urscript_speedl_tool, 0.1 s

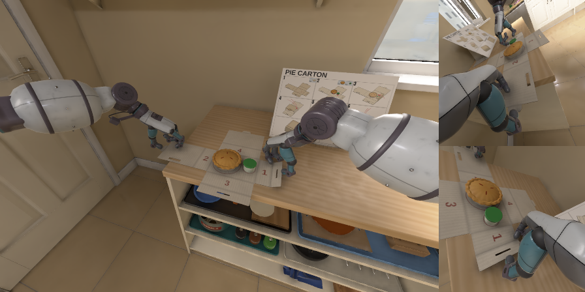R 212 441 427, 9 98 -15, -40 18 90, 31, tips 24 23 136, 24 94 137, 8 54 93. L -212 448 553, 6 100 2, -100 6 2, 32, tips 24 -22 136, 24 -94 137, 8 -55 93. Base. Head 25 38. Camera 451, 0 62 78, 100 0 0

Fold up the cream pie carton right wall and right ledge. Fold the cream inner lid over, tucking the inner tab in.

speedl(in_tool([0.000, 0.000, 0.000, 0.00, 0.00, 0.00]), a=5) # right
rq_move(186) # right
set_thumb([0.000, 0.000, 0.000]) # right
set_index([0.000, 0.000, 0.000]) # right
set_middle([0.000, 0.000, 0.000]) # right
speedl(in_tool([0.004, -0.007, -0.006, -0.31, 0.03, 0.00]), a=5) # left
rq_move(189) # left
set_thumb([0.000, 0.000, 0.000]) # left
set_index([0.000, 0.000, 0.000]) # left
set_middle([0.000, 0.000, 0.000]) # left
set_base([0.000, 0.000, 0.00])
set_head([0.00, 0.00])
